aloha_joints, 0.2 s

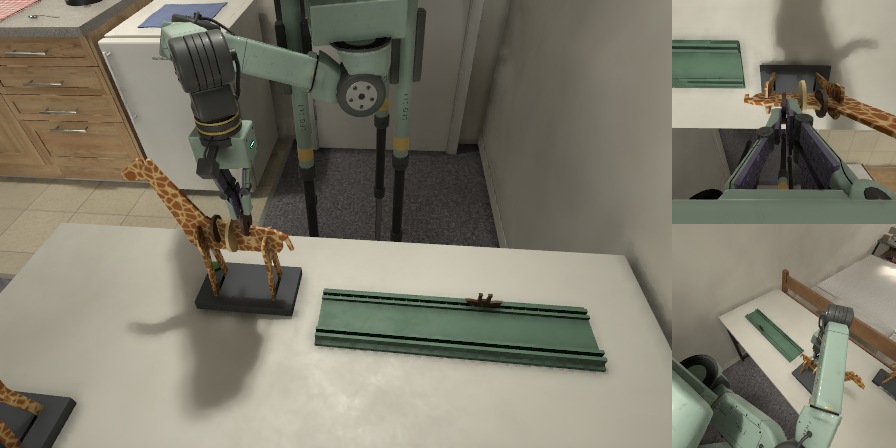R joints 96 108 -70 108 -66 102 32, 564 -263 246, 1 0 -100, -25 -97 -1, 5. Torso joints 616. Base. Camera 1120 -151 704, -72 6 -69, 13 99 -5
[1.682, 1.890, -1.216, 1.885, -1.145, 1.783, 0.559, 0.04, 0.616, 0.000, 0.000, 0.000]

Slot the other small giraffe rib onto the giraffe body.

[1.687, 1.868, -1.240, 1.912, -1.170, 1.759, 0.567, 0.00, 0.616, 0.000, 0.000, 0.000]
